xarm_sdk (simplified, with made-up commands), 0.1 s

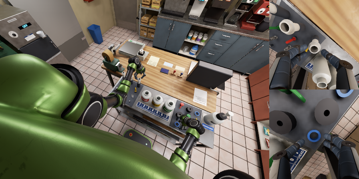R 422 -256 50, -3 -2 -100, -79 -62 3, 50, tips 0 -34 146, 12 33 147, -12 33 147. L 638 273 172, -4 5 -100, 57 -82 -6, 36, tips 0 27 146, 12 -26 147, -12 -26 147. Base. Camera 93 33 933, 44 24 -86, 48 -88 0
right.set_servo_cartesian([422.2, -255.7, 50.3, 178.1, 0.3, -51.9])
right.set_gripper_position(339)
right.move_thumb(0.0, -34.3, 145.5)
right.move_index(11.5, 33.1, 146.8)
right.move_middle(-11.5, 33.1, 146.8)
left.set_servo_cartesian([638.4, 273.0, 171.7, -176.3, 0.2, 34.8])
left.set_gripper_position(244)
left.move_thumb(0.0, 27.4, 145.6)
left.move_index(11.5, -25.9, 146.8)
left.move_middle(-11.5, -25.9, 146.8)
base.move(0.0, 0.0, 0.0)

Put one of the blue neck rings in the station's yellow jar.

right.set_servo_cartesian([422.6, -256.4, 23.9, 178.1, 0.2, -52.0])
right.set_gripper_position(342)
right.move_thumb(0.0, -34.6, 145.6)
right.move_index(11.5, 33.8, 147.0)
right.move_middle(-11.5, 33.8, 147.0)
left.set_servo_cartesian([638.7, 272.7, 153.6, -176.4, 0.0, 34.8])
left.set_gripper_position(247)
left.move_thumb(0.0, 27.4, 145.8)
left.move_index(11.5, -26.7, 147.2)
left.move_middle(-11.5, -26.7, 147.2)
base.move(-0.1, 0.1, 0.0)
